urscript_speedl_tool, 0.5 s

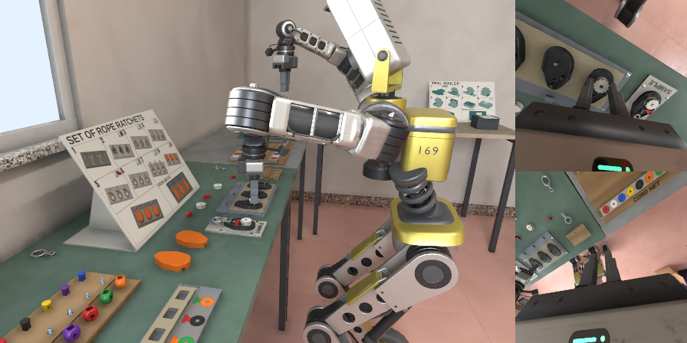R 103 111 1360, 0 100 0, 54 0 84, 15. L -10 384 936, 0 100 0, 4 0 -100, 27. Base. Camera 425, 0 31 95, 100 0 0

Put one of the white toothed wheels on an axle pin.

speedl(in_tool([0.000, 0.000, 0.000, 0.00, 0.00, 0.00]), a=5) # right
rq_move(221) # right
speedl(in_tool([0.000, -0.001, 0.016, 0.00, 0.00, 0.00]), a=5) # left
rq_move(255) # left
set_base([0.000, 0.000, 0.000])
